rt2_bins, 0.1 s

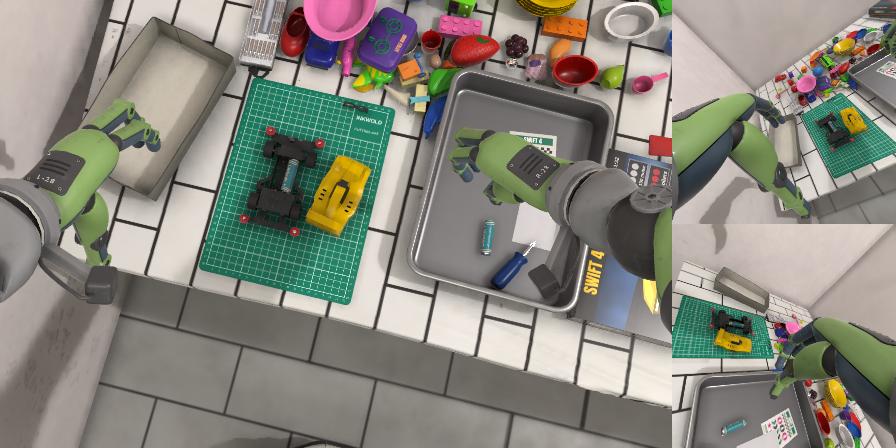R 697 -31 738, 14 5 -99, 54 83 12, 27, tips 15 20 147, 23 62 144, 6 62 144. L 555 327 847, 0 0 -100, -100 0 0, 118, tips 15 27 141, 23 -110 144, 6 -110 144. Camera 454 86 1480, 21 5 -98, 24 -97 0

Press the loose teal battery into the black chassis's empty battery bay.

0 126 124 116 123 132 148 196 128 128 128 128 128 128 128 128 128 128 128 128 128 128 128 0 128 128 128 128 128 128 128 128 128
